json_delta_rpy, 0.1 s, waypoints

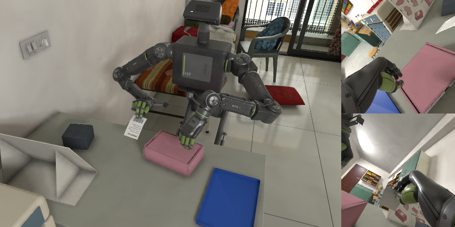R 433 -168 928, 94 21 -28, 29 -2 96, 0, tips 15 44 122, 22 54 124, 6 54 124, -10 43 56, -22 42 51. L 514 107 923, -8 -4 -100, -90 42 6, 8, tips 15 -35 125, 21 -58 125, 4 -58 126, -12 -59 122, -28 -61 109. Base. Camera 1437 395 1703, -78 -31 -55, -39 92 3

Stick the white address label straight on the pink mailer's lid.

{"right": {"position": {"x": 2.0, "y": 98.5, "z": 0.0}, "rotation": {"roll": -0.2, "pitch": -0.5, "yaw": -2.5}, "thumb": {"thumb_x": 2.7, "thumb_y": 14.9, "thumb_z": -6.2}, "index": {"index_x": -0.9, "index_y": -7.5, "index_z": -3.1}, "middle": {"middle_x": -0.2, "middle_y": -7.6, "middle_z": -4.0}, "ring": {"ring_x": -0.1, "ring_y": -0.8, "ring_z": 0.0}, "little": {"little_x": 0.4, "little_y": 0.0, "little_z": -0.1}}, "left": {"position": {"x": -0.1, "y": -0.2, "z": 0.1}, "thumb": {"thumb_x": 0.0, "thumb_y": 0.3, "thumb_z": 0.3}, "index": {"index_x": -0.3, "index_y": 0.0, "index_z": 0.9}, "middle": {"middle_x": 0.0, "middle_y": -0.2, "middle_z": 0.1}, "ring": {"ring_x": 0.0, "ring_y": 0.1, "ring_z": 0.0}, "little": {"little_x": 0.1, "little_y": 0.0, "little_z": 0.0}}, "base": {"forward": 0.2, "left": 0.0, "turn_left": 0.0}}
